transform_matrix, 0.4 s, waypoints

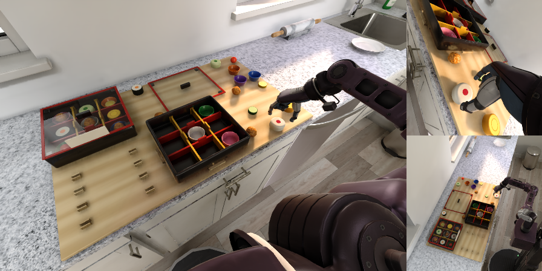R 344 -494 979, 0 0 -100, 85 53 0, 40, tips 12 3 105, 13 75 105, 6 37 62, -8 34 55, -18 33 50. Base. Camera 114 -43 1420, 53 -32 -79, -52 -85 0
matrix: -0.533 0.846 -0.004 0.344 0.846 0.533 0.002 -0.494 0.004 -0.002 -1.000 0.979; gripper: 0.040; thumb: 0.012 0.003 0.105; index: 0.013 0.075 0.105; middle: 0.006 0.037 0.062; ring: -0.008 0.034 0.055; little: -0.018 0.033 0.050
base: 0.000 0.000 0.000

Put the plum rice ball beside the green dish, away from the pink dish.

matrix: -0.533 0.846 -0.003 0.345 0.846 0.533 0.002 -0.495 0.004 -0.002 -1.000 0.948; thumb: 0.013 0.002 0.105
